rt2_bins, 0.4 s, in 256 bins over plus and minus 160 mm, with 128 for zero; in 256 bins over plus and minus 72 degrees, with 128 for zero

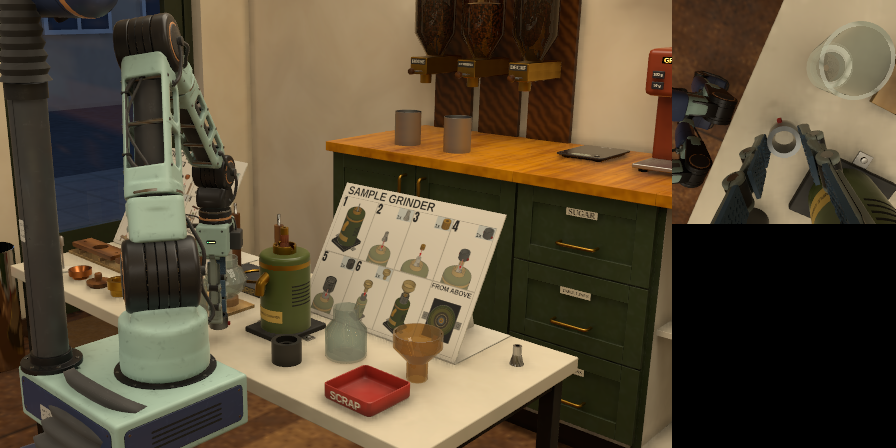R 346 280 66, -1 0 -100, 75 66 -1, 37. Base. Camera -605 -959 656, 70 67 -26, 69 -72 0

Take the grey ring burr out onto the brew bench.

0 128 128 115 128 127 128 198 128 128 128
